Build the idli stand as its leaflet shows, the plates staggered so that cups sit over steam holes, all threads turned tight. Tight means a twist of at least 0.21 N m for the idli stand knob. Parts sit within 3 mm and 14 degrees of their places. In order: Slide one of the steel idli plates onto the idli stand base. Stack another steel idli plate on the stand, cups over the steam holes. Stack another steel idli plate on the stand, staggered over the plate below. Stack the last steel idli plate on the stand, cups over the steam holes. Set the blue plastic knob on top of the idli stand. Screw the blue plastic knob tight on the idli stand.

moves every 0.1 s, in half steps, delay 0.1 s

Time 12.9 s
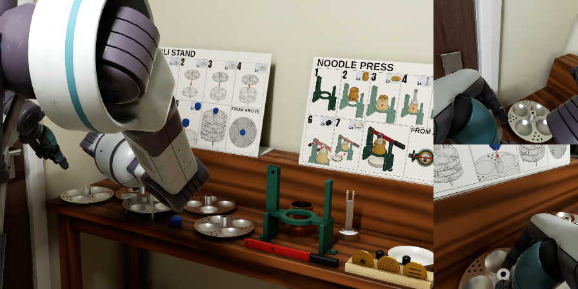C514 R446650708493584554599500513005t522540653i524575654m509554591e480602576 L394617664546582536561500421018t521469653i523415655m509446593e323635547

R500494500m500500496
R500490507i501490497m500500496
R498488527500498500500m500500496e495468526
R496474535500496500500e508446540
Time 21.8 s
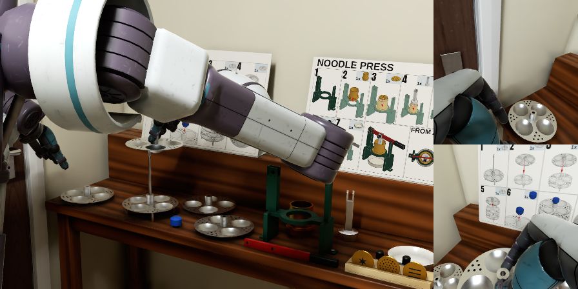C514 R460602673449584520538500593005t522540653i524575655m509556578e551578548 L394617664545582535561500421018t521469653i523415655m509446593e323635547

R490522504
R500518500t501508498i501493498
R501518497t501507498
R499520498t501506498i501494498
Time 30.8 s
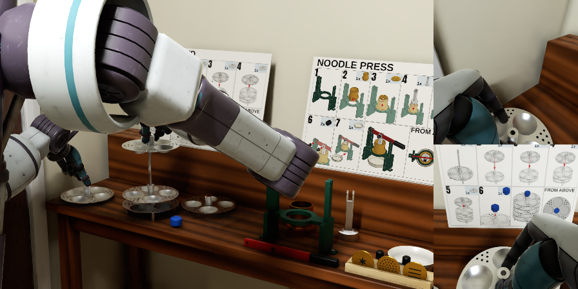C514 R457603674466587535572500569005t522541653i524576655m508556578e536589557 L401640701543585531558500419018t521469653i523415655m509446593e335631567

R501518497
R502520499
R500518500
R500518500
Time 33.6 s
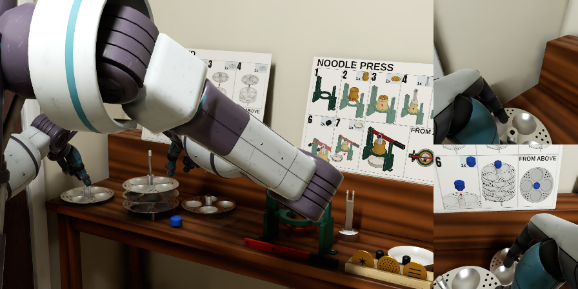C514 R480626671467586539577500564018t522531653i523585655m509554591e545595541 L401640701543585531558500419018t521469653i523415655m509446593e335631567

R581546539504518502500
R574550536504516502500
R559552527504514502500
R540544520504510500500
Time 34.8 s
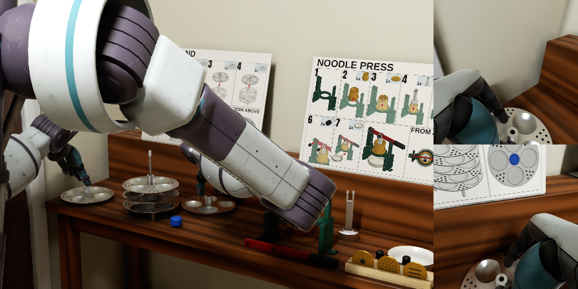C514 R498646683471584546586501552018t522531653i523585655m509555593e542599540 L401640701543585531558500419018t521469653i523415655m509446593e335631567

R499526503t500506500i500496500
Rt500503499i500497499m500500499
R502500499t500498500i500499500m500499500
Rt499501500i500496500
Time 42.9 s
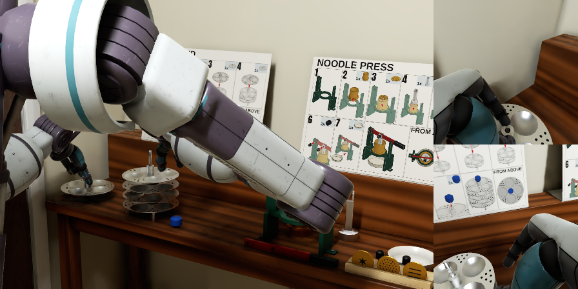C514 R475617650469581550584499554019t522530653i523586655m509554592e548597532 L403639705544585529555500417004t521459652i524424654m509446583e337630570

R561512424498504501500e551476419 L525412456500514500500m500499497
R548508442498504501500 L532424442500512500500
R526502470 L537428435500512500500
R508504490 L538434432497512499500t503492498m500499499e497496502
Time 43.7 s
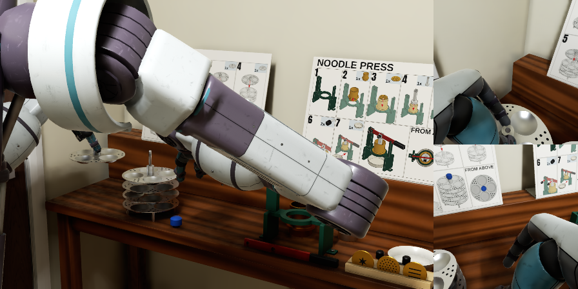C514 R487619636470582549585500552019t522530653i523586655m509554593e560592514 L416608681549584522541501409005t522460652i524424654m509444579e334627572

L532442445500510500500
L524458459500508500500
L514478477
L505490492497502499500
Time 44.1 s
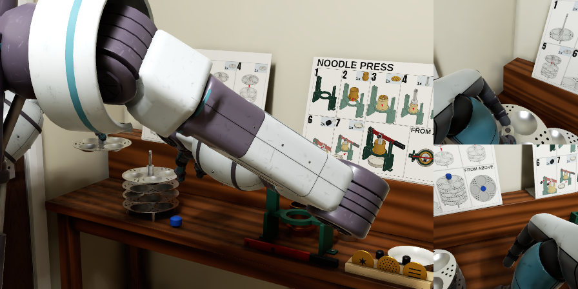C514 R487619636470582549585500552019t522530653i523586655m509554593e560592514 L422598670550585520536501407005t522460652i524424654m509444579e336627575

hold
hold
hold
Rt500496501i500506501m499500505
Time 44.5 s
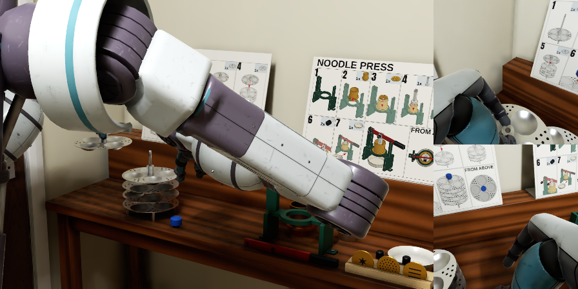C514 R487619636470582549585500552019t522530653i523586655m509554593e560592514 L422597670550585519535500406005t522460652i524424654m509444579e337627575

Rt499482502i502518502m498506527
Rt500469501i505531501m497534552
Rt500465498i507533498m499563553
Rt501473496i506522497m502565531
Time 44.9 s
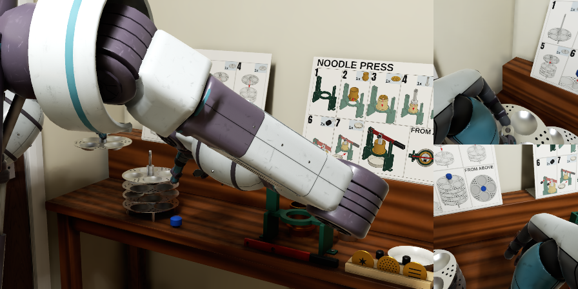C514 R487619636470582549585500552064t521507655i526611657m507572636e560592514 L422597670550585519535500406005t522460652i524424654m509444579e337627575

Ri506513497m502538508
Rm502519500
hold
hold
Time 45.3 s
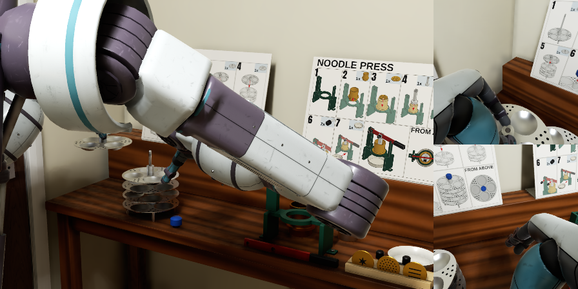C514 R487619636470582549585500552119t522487652i533630654m509627655e560592514 L422597670550585519535500406005t522460652i524424654m509444579e337627575

Rt500504501i501499500m500499500 L525500503500498500500
Rt500510502i501496501m500495500 L553502505500496500500
Rt500513502i500493501m500492500 L582502508500494500500e567496524
Rt500513501i500491501m500490500 L597502513500492500500e579494529
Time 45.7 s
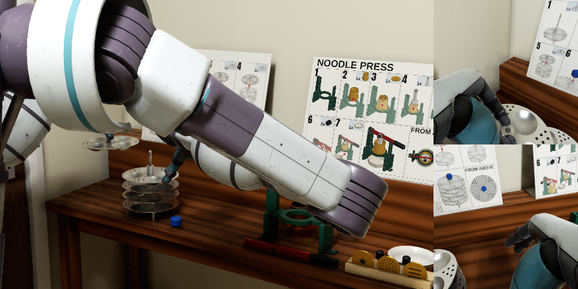C514 R487618636470582549585500552113t522493653i534627654m509626655e560592514 L428598671550585519537500407005t522460652i524424654m509444579e341627577

Rt499512500i500490500m500489500 L604502513501492502500e588492528
Rt499510500i500490500m500489500 L599504511501492502500t503491498e583490524
Rt500510500i500490500m500489500 L578506508502492499500e549484526
Rt500510500i500490500m500489500 L554514504e513482525
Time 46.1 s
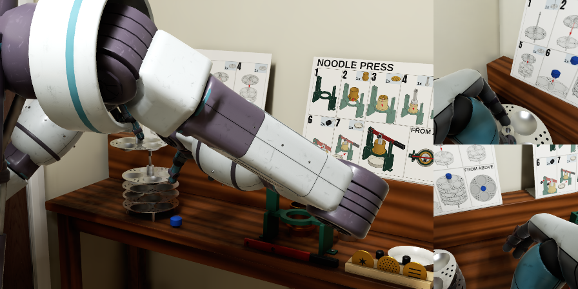C514 R487619636470582549585500552084t521508654i534613655m509612655e560592514 L449598674548585522542500409005t522460652i524424654m509444579e358625582

Rt500510500i500490500m500489500 L525522503500498500500e494490513
Rt500509500i500490500m500489500 L508522502e493500500
Rt500508500i500490500m500490500 L500520500e492506491
Rt500508500i500490500m500489500 L499522498e491510489
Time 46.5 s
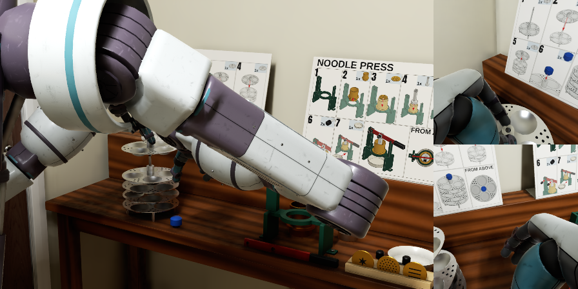C514 R487618636470582549585500552059t521520654i534600655m509598655e560592514 L454603674548585523544500410005t523460652i524424654m509444579e360623585

Rt500507500i500489500m500495500 L500518500e492508491
Rt500502500i500494500m500495500 L500520500
Rt500499500i500498500m500499500
R500500500t500503499i500498499m500496499
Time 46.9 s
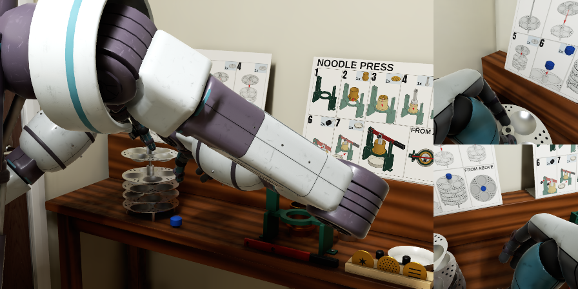C514 R487619636470582549585500552043t521526654i534589655m509590655e560592514 L454607674548585523543500410005t522460652i524424654m509444579e358624583

Rt500501500i500499500m500499500 L499500498
Rt500503500i500498500m500499500
Rt500501500i501500500
Rt500501500i500500499
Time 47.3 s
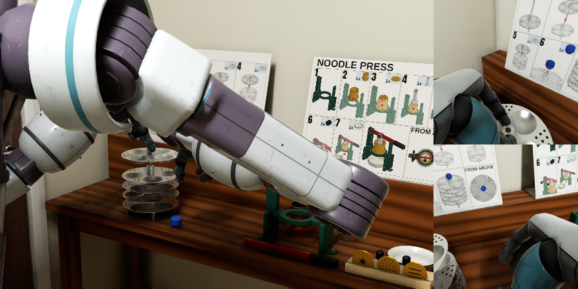C514 R487619636470582549585500552039t521528653i534588655m509588654e560592514 L454607674548585523543500410005t522460652i524424654m509444579e358625583

R498510504495496496500t500499500 L500510500500502500500
R495526510488490491500t500499500 L500530500500504500500
R490544518483486487500i500500501 L500542500500506500500t501496499i500505499
R486556523478482483500 L500536500t500501500i500501500
R483560525476478480500e482496551 L502520499i500499500
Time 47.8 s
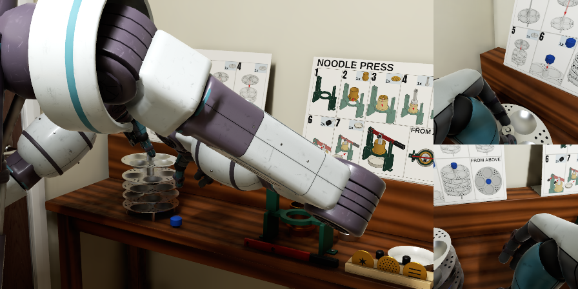C514 R486624637472586542582500557040t521528653i534588654m509588654e559593517 L454612674548585522541500409005t522460652i524423654m509444579e356626581

R483562525475478478500e480494555 Lt500501500
R486556523477480482500e480496550 Lt500501500
R487548517481484484500 Li500499500
R493532511486490490500 L487490494t500505500i499496499m500500501
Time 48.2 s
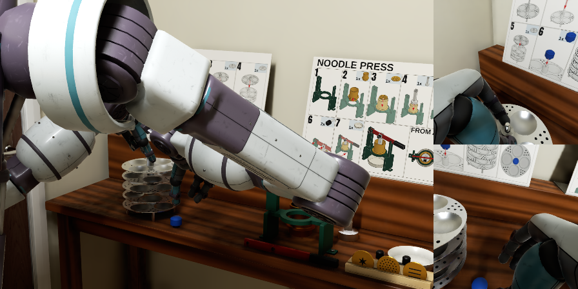C514 R483636641480595522573499568040t521528653i534588655m509588654e555592527 L454615674548585522541500409008t522461652i524422655m509444579e356627579

R497512507 L464470484t500507501i499493500m500501506e471498502
R500502500499498498500 L442462463i499494500m500502509e450500491
L431468439501502497500t499504501i499497501m500502509e436508474
L438488416501504497500t499502500m500500507e432520451
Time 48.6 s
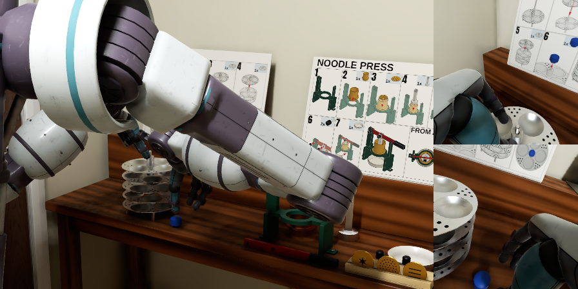C514 R482641643484597515570500572040t521528653i534588655m509588654e553593531 L448610671548585522541500409016t522467653i523415654m509445585e350627579

L451512403501506497500m500500503e433526433
L463528396501508497500m500500503e435528422
L468532392500508496500m500500502e434526416
L472532402500508496500e439518420
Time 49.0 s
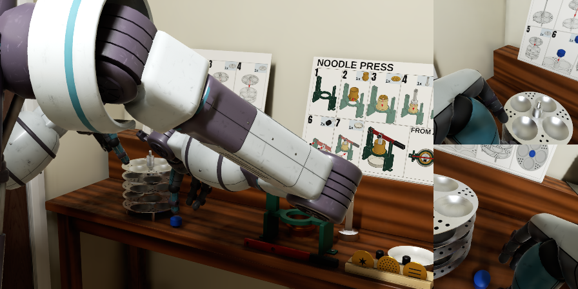C514 R482641642484597515569500572040t521528653i534588655m509588654e553592531 L438611652551583521538501407018t521469653i523414655m509446591e337632566

L477526418e449512433
L485518446499504498500
L493510474
hold
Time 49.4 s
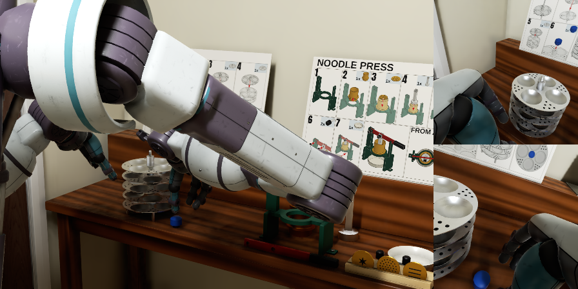C514 R482641642484597516569500572040t521528653i534588655m509588654e553592531 L433616635554582520534500406018t521469653i523415655m509446592e326635552

hold
hold
L500500500
hold
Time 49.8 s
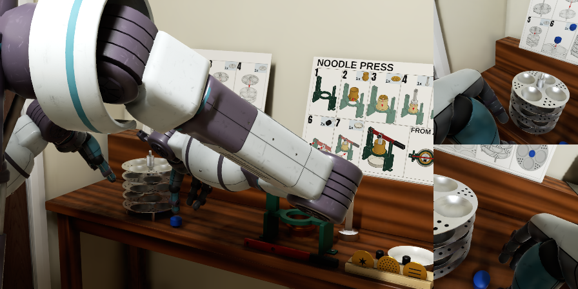C514 R482641643484597515569500572040t521528653i534588655m509588654e553592531 L433616635554582519534500406018t521469653i523415655m509446592e326635552

R497500499
hold
hold
hold
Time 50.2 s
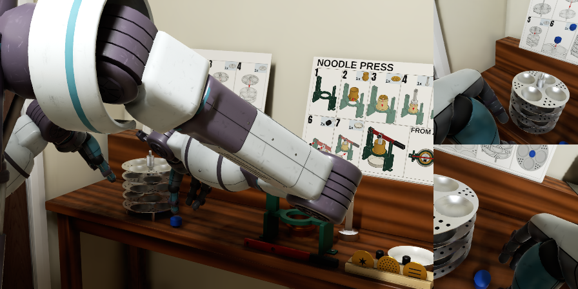C514 R482641642484597516569500572040t521528653i534588655m509588654e553593531 L433616635554582519534500406018t521469653i523415655m509446592e326635552

R488514515
R473530529
R468546532
R475548525t500502500i500497500m500498500e474520519
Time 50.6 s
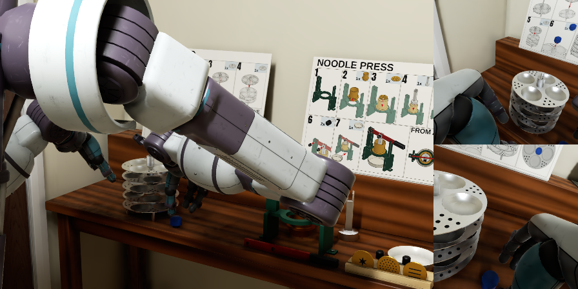C514 R479645646484597515569500572040t521528653i534588655m509588654e550595533 L433616634554582519534500406018t521469653i523415655m509446592e326635552

R487544513t500505500i500494500m500495500e483514506
R497536502t500505500i500494500e492510498
R499522498t500505500i500493500m500495500
Rt500504500m500495500
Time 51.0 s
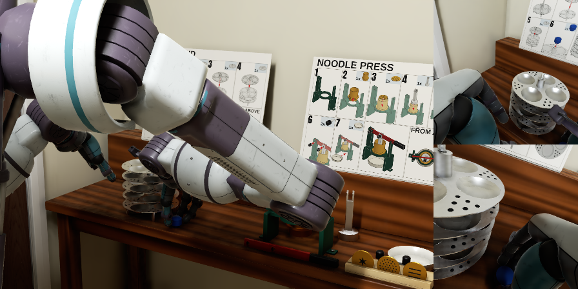C514 R476653648484598515569500572030t522532653i534582655m509584654e545598536 L433616635554582519534500406018t521469653i523415655m509446592e326634552

Rt500504500
Rt500503499i500497499m501500500
Rt501508498i499495498m500500499
Rt501512496i499492497m500497498
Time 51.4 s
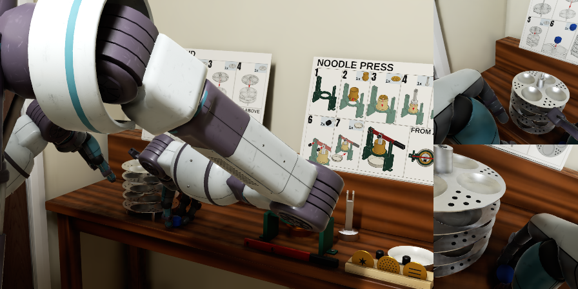C514 R476654648484598515569500572025t521534653i534579655m509580654e545598535 L433616635554582519534500406018t521469653i523415655m509446592e326635552

R500496500
R500488500t502511497
R500464500t502512498i498492498m500495499
R500438500500498500500t502507499i499494499m500497500
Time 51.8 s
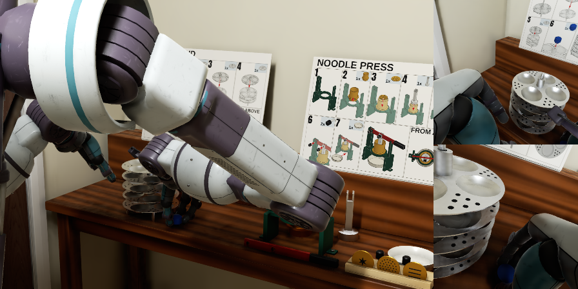C514 R476652648484597516569500572023t521536652i534579654m509580653e545598535 L433616635554582519534500406018t521469653i523415655m509446592e326635552

R500412500500492500500t502508498m500497499e522464512
R502400499500488500500t502508498m500498499e527454514
R503392501500488500500i499493498e528450515
R501392502498486501500t502510498m500497499e522452517
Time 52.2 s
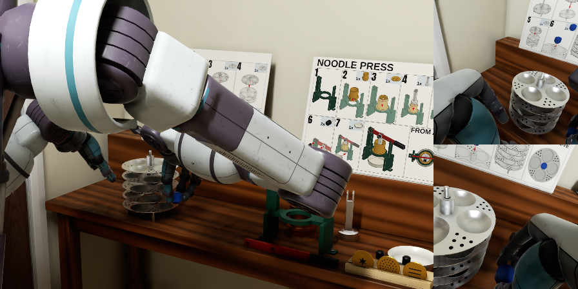C514 R476634648483597515565499576023t521536653i534579655m509580654e549592537 L433616635554582519534500406018t521469653i523415655m509446592e326635552

R499392503498486501500t502512498i498492498m500496499e520452521
R495392510498484501500t502512497e516452525
R482404528500482500500t502510498m500497499e501456539
R470416550500480500500
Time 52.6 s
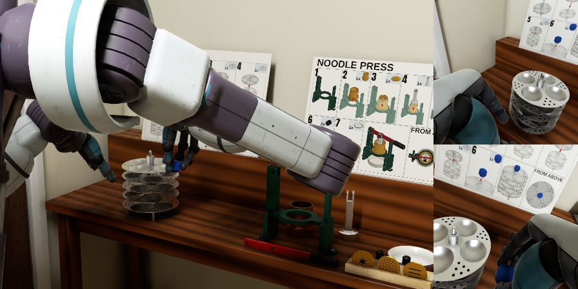C514 R475612649481597513557500582023t521536653i534579655m509579654e553582541 L433616634554582519534500406018t521469653i523415655m509446592e326635552

R456444570499478498500t502508498i499493498m500498499
R449470581498478501500t502506498i499494498m500499499
R452488575500482500500
R463494558503488501500t502508498
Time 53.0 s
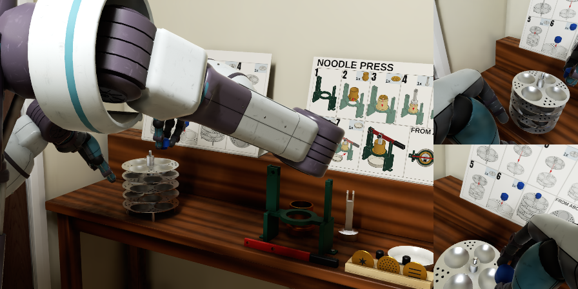C514 R466602663480597509544501590024t522535653i534579655m509579653e548577554 L433616635554582519534500406018t521469653i523415655m509446592e326634552

R480500532503494501500t502512497i499493498m500497499
R495500510t502513497i499492498
Rm500496499
Rt501510498m500497499
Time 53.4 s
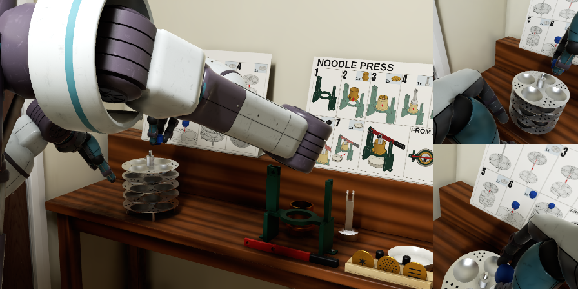C514 R463602669479597509540500591023t522536653i534579655m509579653e543576560 L433616635554582519534500406018t521469653i523415655m509446592e326634552

Rt501508498i499493498m500498499
hold
hold
R501502502
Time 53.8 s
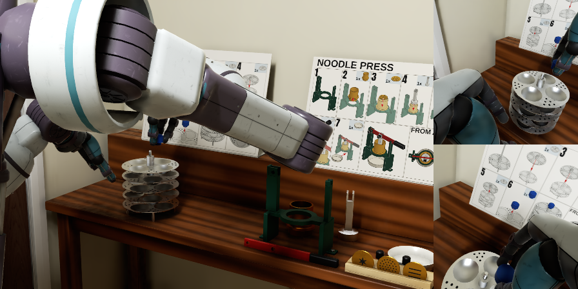C514 R463602669479597509541500591023t521535653i534579655m509579653e543576559 L433616635554582519534500406018t521469653i523415655m509446592e326634552

hold
hold
hold
R486504511e491496512
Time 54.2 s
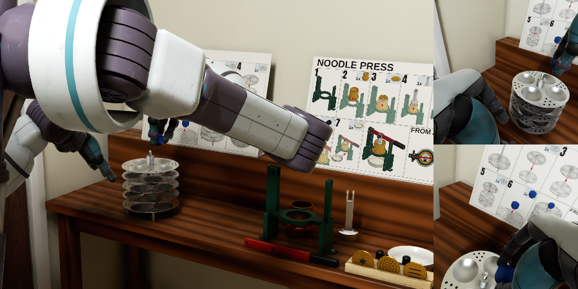C514 R463602669479597509541500591023t521535653i534579655m509579653e543577559 L433616635554582519534500406018t521469653i523415655m509446592e326634552

R473510521
R469514526
R474514523
R485512514
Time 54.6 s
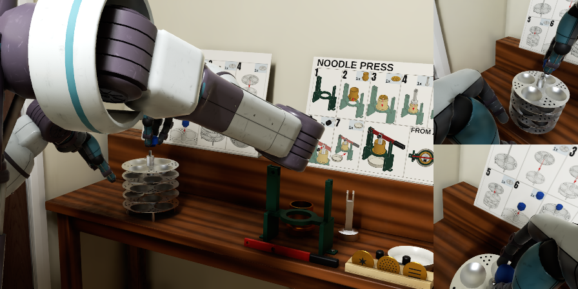C514 R458604673479597509541500591023t521535653i534579655m509579653e539577563 L433616635554582519534500406018t521469653i523415655m509446592e326635552

R495514503
R501514497
R501512497
R500506500500506500500
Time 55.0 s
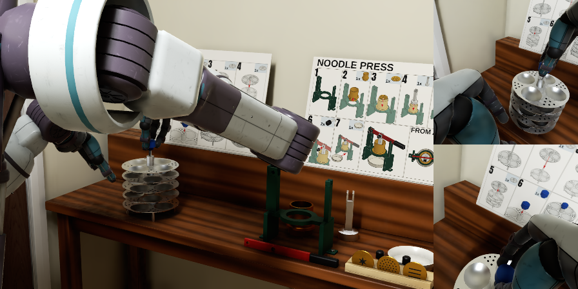C514 R457607674479597509541500591023t521535653i534579655m509579653e537578564 L433616634554582519534500406018t521469653i523415655m509446592e326635552

R499504498500512500500
R497502499500514500500
R498500501500514500500
R499500503500514500500
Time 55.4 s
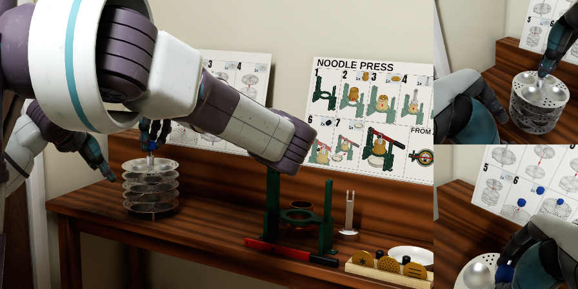C514 R457607674480597511547500588023t521535653i534579655m509579653e536579564 L433616635554582519534500406018t521469653i523415655m509446592e326634552

R501502502500516500500e490498511
R502502499499516498500
R502502499499514498500
R499504498500514500500
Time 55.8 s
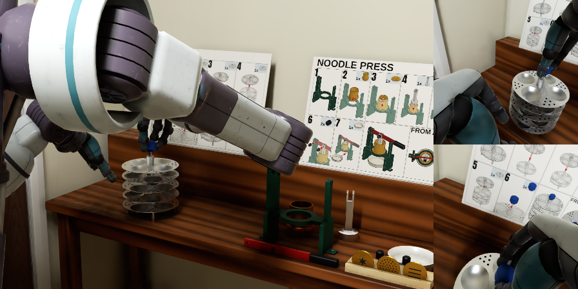C514 R457608674481597513557500582023t521535653i534579655m509579653e534580566 L433616635554582519534500406018t521469653i523415655m509446592e326635552

R499508498500514500500
hold
hold
hold
